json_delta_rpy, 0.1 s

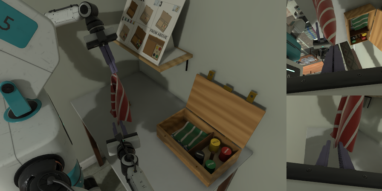R 359 38 147, 30 93 -22, 95 -31 0, 23. L 419 106 390, 0 -59 -81, 98 -14 10, 2. Base. Camera 143 -538 818, 41 65 -64, 82 -58 -5

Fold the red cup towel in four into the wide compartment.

{"left": {"grip": 0.00}}
